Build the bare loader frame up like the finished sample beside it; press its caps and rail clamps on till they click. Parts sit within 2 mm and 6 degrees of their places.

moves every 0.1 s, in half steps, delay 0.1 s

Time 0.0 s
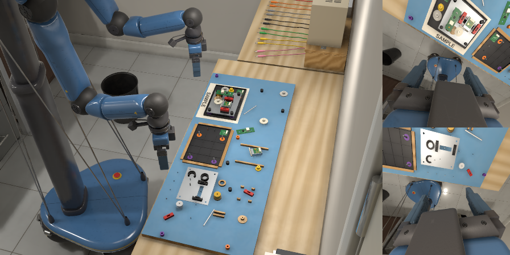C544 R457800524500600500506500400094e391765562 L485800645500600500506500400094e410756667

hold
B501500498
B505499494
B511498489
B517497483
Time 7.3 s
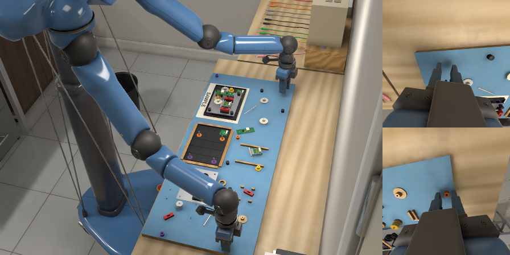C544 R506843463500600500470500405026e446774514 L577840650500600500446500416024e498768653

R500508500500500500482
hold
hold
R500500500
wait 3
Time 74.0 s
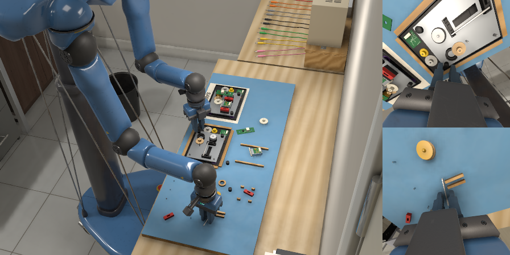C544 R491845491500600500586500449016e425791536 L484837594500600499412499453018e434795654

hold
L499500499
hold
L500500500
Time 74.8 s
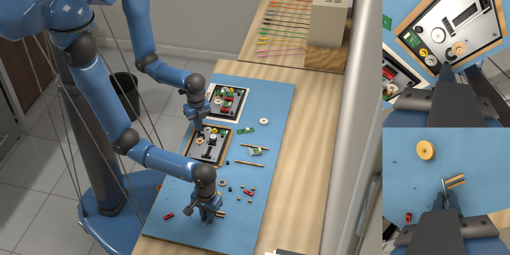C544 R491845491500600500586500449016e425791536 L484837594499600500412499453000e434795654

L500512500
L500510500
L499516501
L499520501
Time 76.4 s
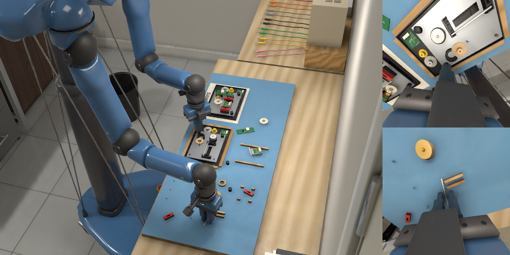C544 R491845491500600500586500449008e425791536 L484838594499600500412500453000e434795654

L500500500
R501498501 L503498500500500500524
R500478503500498500500 L511486502500494500500
R501454511500496500500 L524476506500488500500
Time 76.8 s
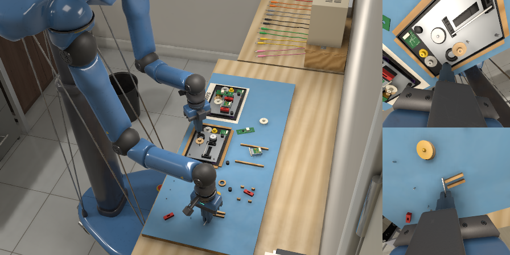C544 R491843491500600500586500450003e425791536 L485837594499600500412500452000e435795654

R504444547500492500500 L554478511500484500500
R508448585500490500500 L585484516500482500500
R509468613500490500500 L603492522500480500500
R510488627501490501500 L612498525500480500500
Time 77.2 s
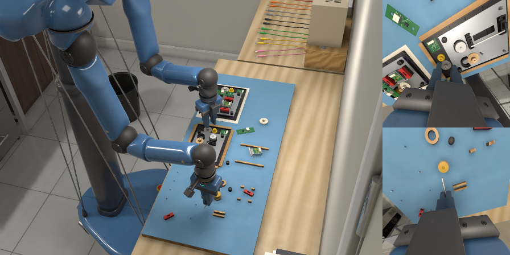C544 R492833504501600499589499455003e423792540 L499834597499600500419499442024e440795649

R510498633501490501500 L615500525501478499500
R513500632501492501500 L613500523501476499500
R510502633503490500500 L613500523501478499500
R510502633501490499500 L613500523501478499500
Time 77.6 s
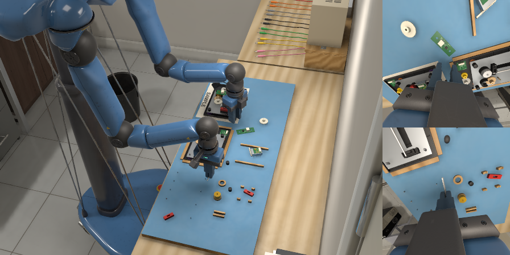C544 R495832537500600499593500462003e418793549 L527834603499600500431499428024e459790641

R510504630500492500500 L609502522500480497500
R510506618501492501500 L597508520500482497500
R508514590503492500500 L570514514500482500500
R506522559503494500500 L544518507500484500500
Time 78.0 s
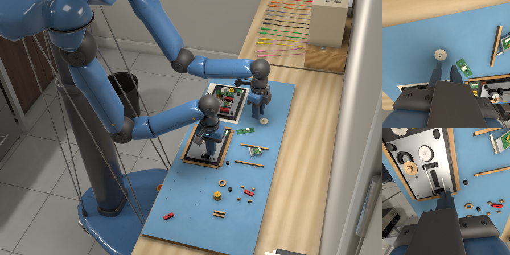C544 R497834562500600499595500468003e419793554 L548836608499600500443499418024e475783638

R503518530 L520516502500490497500
R500510508 L506510500
R499506501 L499508499
R499506499
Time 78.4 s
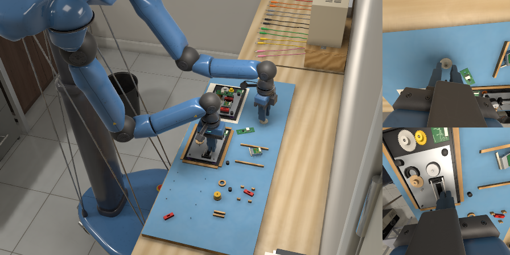C544 R497837565500600500595500469003e420793555 L551838608500600500446500416024e477782638

L500502500
hold
hold
hold
R497500500 L499502501
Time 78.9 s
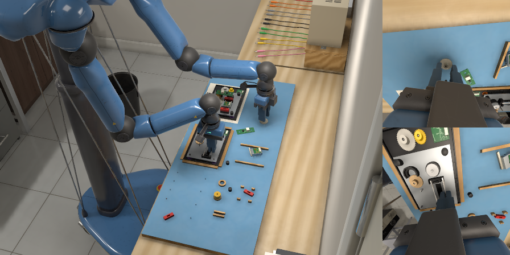C544 R497838565500600500595500469003e419793554 L551839608500600500446500416024e477783638

R496500496499498499500 L499506501
R496502496501498499500 L500510500
R497502500508500497500 L500510500
R499504501510500498500 L500508500
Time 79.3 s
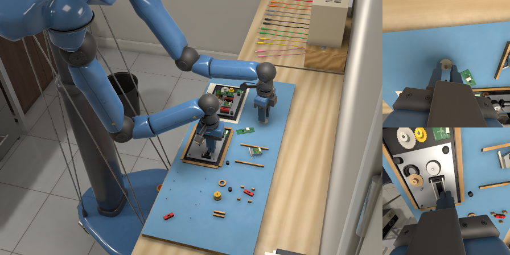C544 R497838565501600501595499470003e418794554 L551841608500600500446500416024e477783638

R500506500507500498500 L500508500
R500506500 L500508500
R500502497 L500508500
R500500497497500500500
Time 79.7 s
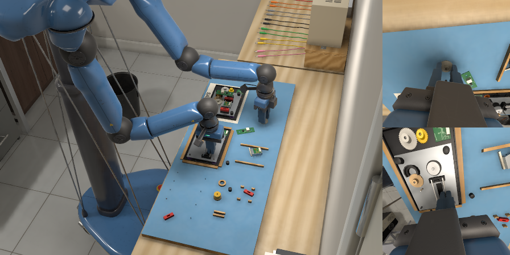C544 R497839565502600506595500470003e417794554 L551842608500600500446500416024e477783638

R499502499494500500500 L500502500
R500504500493500502500
R500504500492500503500
R500502500
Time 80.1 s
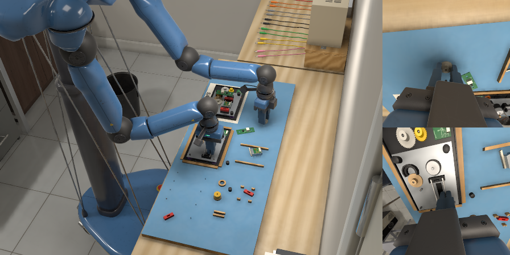C544 R497840564501600501595499470003e418794554 L551843608500600500446500416024e477783638

hold
hold
R500502500499500501510 L500500500500500500483
R500502500499500501507
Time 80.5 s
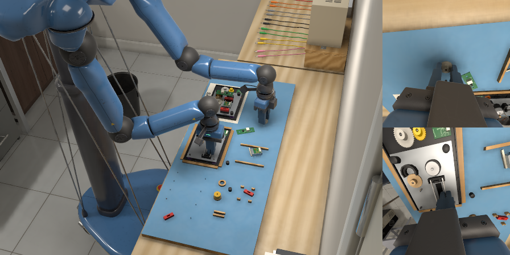C544 R497840564500600500595499470003e418793554 L551843608500600500446500416024e477783638

R500502500500500500500
hold
L500498500
hold
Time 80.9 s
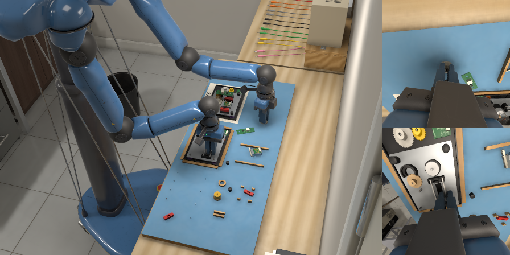C544 R497840564500600500595500470009e418794554 L551843608500600500446500416010e477783638

R501488499 L497486500500504500500
R502470494500504500500 L496464499500512500500
R517464472500510500532 L474448487501526501500
R540474437500514500500 L440440471501542501500
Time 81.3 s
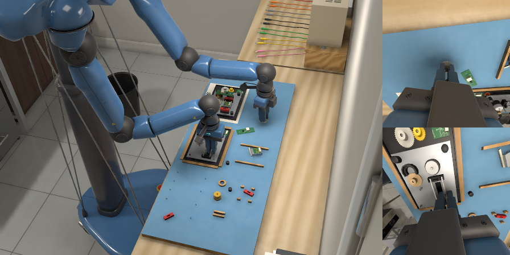C544 R497836563500600500595500468009e420793554 L550838608500600500441500420010e475783638

R557484409500516500500 L411450456500548500500
R562494397500516500500 L393474445500548500500
R565498394500516500500 L382492440501546501500
R568500394499518499500 L378500439500544503500
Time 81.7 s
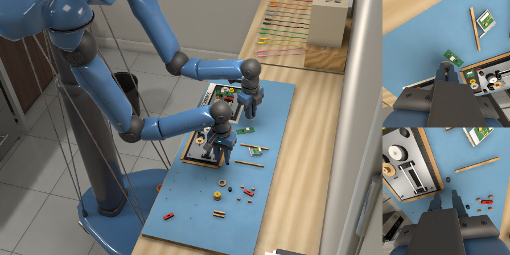C544 R510833543500600500590500457041e434789548 L530829598501600500416501445010e461789637

R565502397499518499500 L379502440500544503500
R562508400499516499500 L379502440499546501500
R551520419499516499500 L380504442499544501500
R531530450499514499500 L385506443501538501500
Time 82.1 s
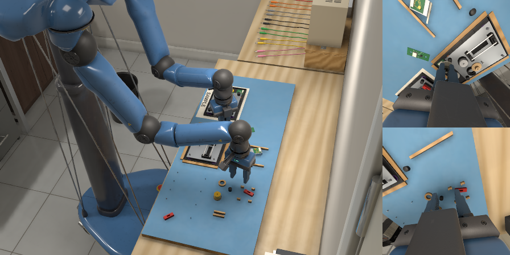C544 R524835521500600500584500445041e448781540 L504829584500600500403500476010e448793639

R516528476499510499500 L404512452500534500500
R507518493 L435520471499532501500
R503508500 L465520485499524501500
R501506501 L487514494
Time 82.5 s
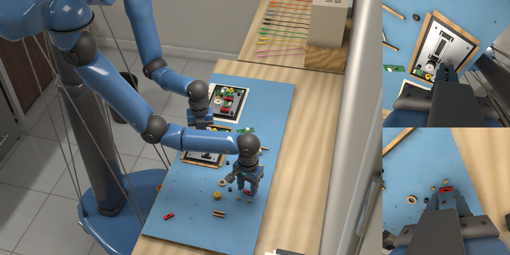C544 R527840516500600500580500440041e450780538 L487831576501600501400501499010e443793640

L496508499
L500506500
L500504500
L500502500
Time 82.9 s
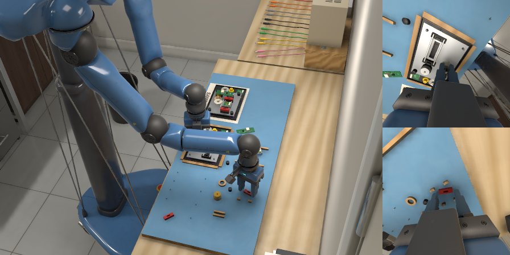C544 R527841516500600500580499440041e450780538 L485834575500600500400500504010e443794641

R499500501 L500500500500502500500
hold
hold
R499502499 L500500500
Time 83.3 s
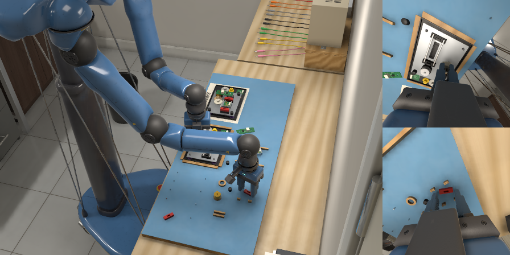C544 R527841516500600500580499440041e450780538 L485834575500600500400500504010e443794641

R497506497501502501500 L500504500
R499508499 L501506501
R500508500 L501508501
R499508501 L500508500
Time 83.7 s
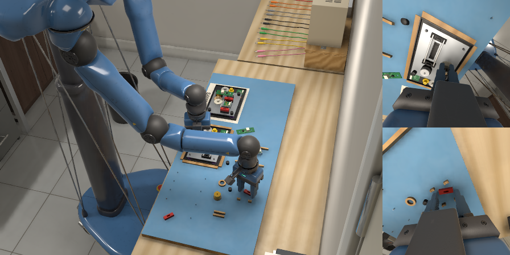C544 R527842516500600500580500440041e450780538 L485835575500600500400500504010e443794641

R499508501 L499508501
R500508500 L499510501
R500508500 L500510500
L500508500
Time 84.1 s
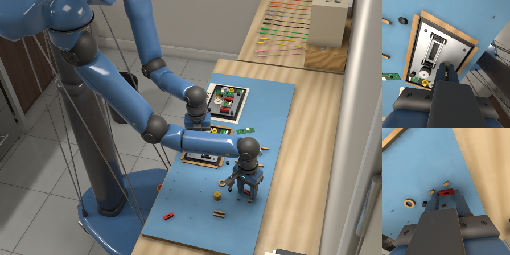C544 R527844516500600500580500440041e450780538 L485837575500600500400500505010e442794641

R500502500 L500508500
L500506500
hold
hold
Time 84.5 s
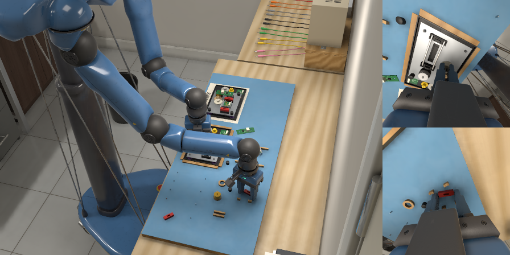C544 R527845516500600500580500440041e450780538 L485839575500600500400500505010e442794641

R500500500500500500460 L500500500500500500510
L500500500500500500507
hold
hold
R500496500 L500498500
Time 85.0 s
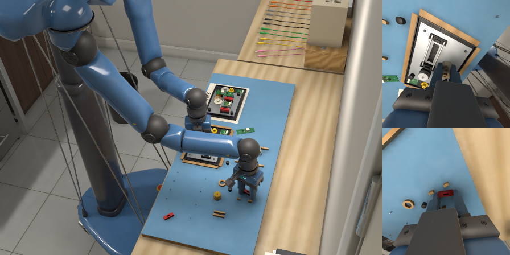C544 R527845516500600500580500440035e450779538 L485839575500600500400500504017e442794641

R499478501500498500500 L500486500500494500500
R495458506500496500500 L504472501500486500531
R485442529500490500500 L526466510500466500500
R472436555500484500500 L554466521500448500500
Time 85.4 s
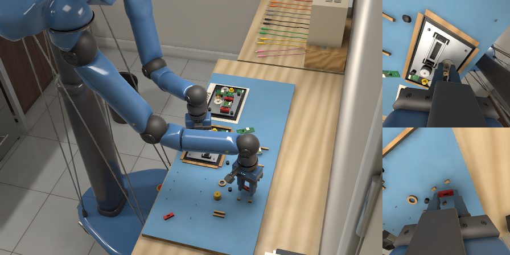C544 R526838517500600500581500442035e449780538 L487835576500600500400500496017e443794641

R457454582499484501500 L581476532500442500500
R446478602500484503500 L599488540500444500500
R443494610501484501500 L607496542500442500500
R443500610501486501500 L611500540500438500500
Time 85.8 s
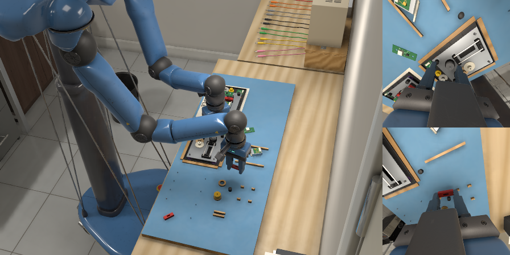C544 R516830536500600499588500452035e440786546 L505831583500600500411500454048e449792638

R441502608501486501500 L611500540500436500500
R442502607501486501500 L610500542501436499500
R445504604501488501500 L604500539501438499500
R449508596501488501500 L594498536501444499500
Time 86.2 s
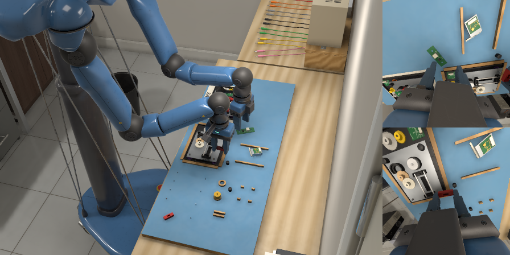C544 R502830562500600500593500463035e425792555 L533831593499600500448499414048e466787635

R462516573500488500500 L572498527501458499500
R476522545500490500500 L548500519500472497500
R487518521501494501500 L525500509499486499500
R495512506 L507500501500496500500
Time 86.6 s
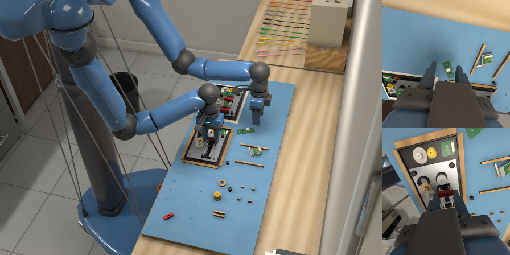C544 R496833573500600499595500469035e421793556 L544831598500600500470500405048e473783634

R499506501
R500504500
R500504500
hold
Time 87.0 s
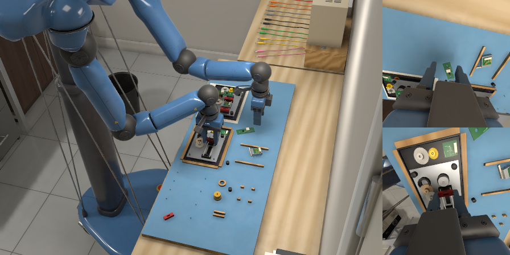C544 R496835574500600500595500470035e420793556 L544831598500600500470500405048e474783634

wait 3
R499500501
R499500501508500497500
R499502501521500492500
R500504500524500492500
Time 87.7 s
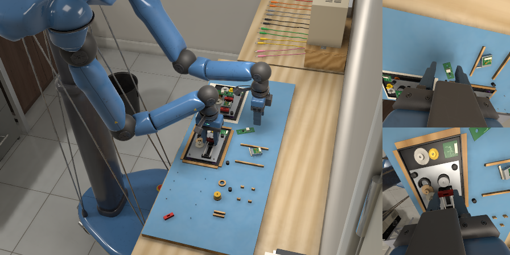C544 R496835574501600505595500470035e418794555 L544831598500600500470500405048e474783634

R499506499515500495500
R500504500508500497500
R502504507
R502502507497500500500
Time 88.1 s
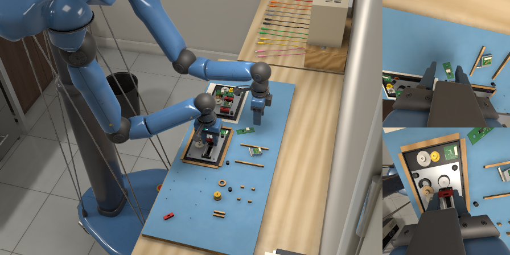C544 R496836574505599515595500470035e416794554 L544831597500600500470500405048e474783634

R502502504492500503500
R500504500485500505500
R499506499478500507500
R500508497481500507500
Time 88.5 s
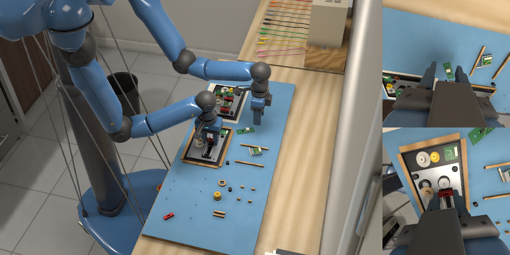C544 R496836575503600509595500470035e417794555 L544831598500600500470500405048e474783634

hold
R500500500504500498500
hold
hold
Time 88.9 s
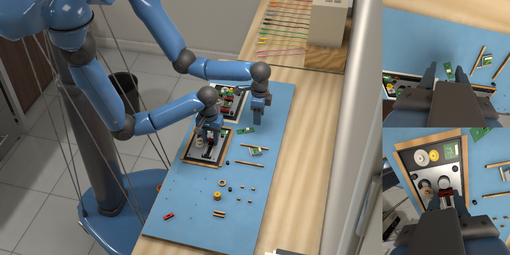C544 R496836575501600503595500470035e419793556 L544831598500600500470500405048e474783634

hold
hold
hold
hold
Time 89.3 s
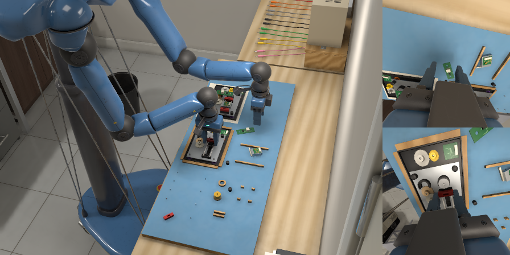C544 R496836575501600503595500470035e419793556 L544831598500600500470500405048e474783634

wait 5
R500502500
R501502499
hold
hold
R500502500497500500500
R501498499496500502500
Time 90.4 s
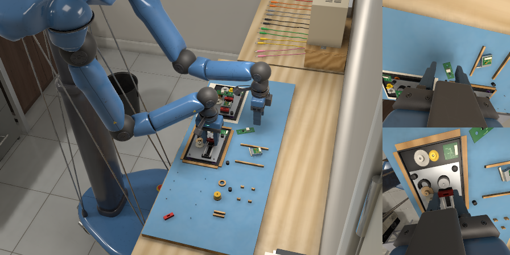C544 R496836575501600503595500470035e419793556 L544831598500600500470500405048e474783634

R500496497
R498498496510500498500
R497500497522500493500
R499504499519500493500
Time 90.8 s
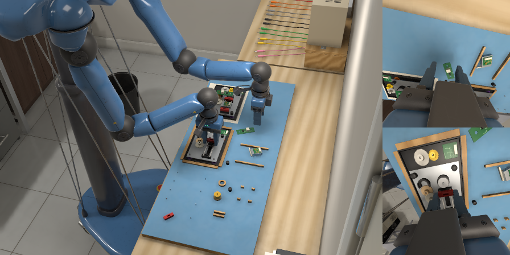C544 R496836574503599510595500470035e417794555 L544831598500600500470500405048e474783634

R500506500511500497500
R502504504
R502504507
R502502507494500500500
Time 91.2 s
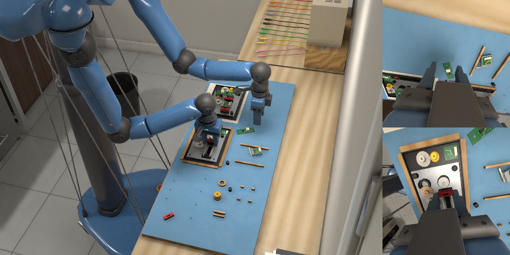C544 R496837574504599514595500470035e416794554 L544831597500600500470500405048e474783634

R502504504490500502500
R501504501483500504500
R501504499478500507500
R501502499485500505500
